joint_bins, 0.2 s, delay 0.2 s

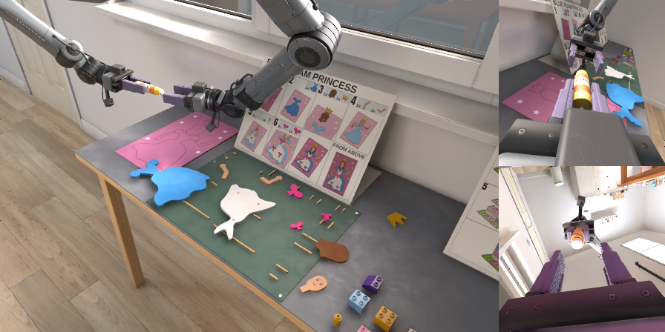R joints 22 42 -86 88 -6 44 22, 260 -8 876, -2 100 -2, -100 -2 1, 56. L joints 25 54 -88 91 -7 47 26, 267 99 877, -1 -99 -10, -100 0 9, 26. Torso joints 536. Base. Camera -641 -605 1391, 75 28 -60, 36 -93 0

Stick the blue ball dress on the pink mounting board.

151 124 111 139 92 102 129 151 145 141 128 145 96 93 150 41 128 128 128 128
